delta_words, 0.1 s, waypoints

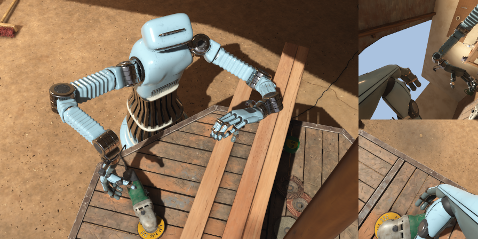R -183 1276 522, 75 54 -38, -56 82 6, 102, tips 16 30 127, 25 148 128, 7 149 127, -11 149 123, -28 152 106. L 185 1158 689, -42 66 -63, 69 68 26, 102, tips 17 -29 126, 25 -148 127, 7 -148 127, -11 -149 122, -28 -152 106. Camera 2201, 1 83 55, 100 -1 0

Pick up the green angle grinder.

R right 4 down 11 away 1 tipnear 2 ccw 9 tipleft 3 open 1t500500500i500500500m500501501r500500500l500501501 L right 0 tipright 1 open 1t500500500i500500500m500500500r500500500l500499499
